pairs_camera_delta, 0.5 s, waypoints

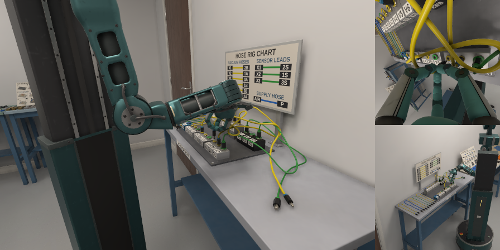R 113 5 760, -14 61 78, -43 67 -60, 3, tips 0 -11 154, 6 3 151, -10 6 152. Base. Camera 1230, -6 -95 -30

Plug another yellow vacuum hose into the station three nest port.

position x=-1 y=+3 z=+0 rotation rx=+2.6 ry=+2.1 rz=-1.0 grip=-3 thumb thumb_x=+0 thumb_y=+5 thumb_z=-2 index index_x=+1 index_y=+0 index_z=+1 middle middle_x=+1 middle_y=-1 middle_z=-1 | base forward=+0 left=+0 turn_left=+0.0
